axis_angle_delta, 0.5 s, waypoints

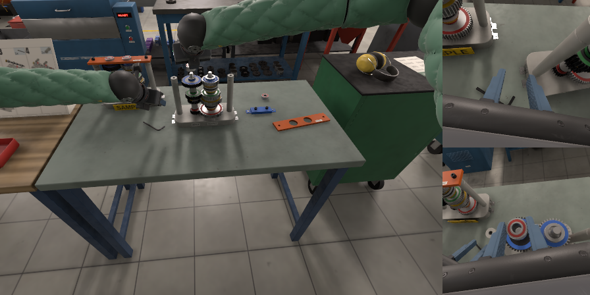R 885 31 238, 70 13 -71, 17 -98 0, 34. L 859 169 107, 66 -24 -71, -34 -94 0, 37. Base. Head -6 45. Camera 145 -5 576, 69 -7 -72, -10 -100 0

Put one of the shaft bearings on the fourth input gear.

right position: 0.1 -0.1 -0.6; gripper: 0.0
left position: 0.0 -0.2 0.0
base: 0.0 0.0 0.0
